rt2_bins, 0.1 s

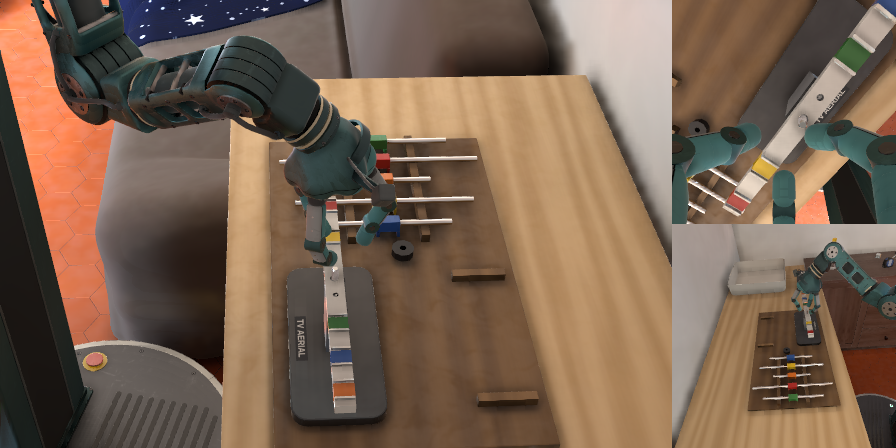R 459 -135 154, 11 0 -99, -94 -33 -10, 38, tips 0 -29 151, 23 13 151, -23 13 151. Camera 596 -924 916, -13 72 -68, 98 20 2

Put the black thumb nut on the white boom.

0 136 142 123 127 130 132 177 128 128 128 128 128 128 128 128 128
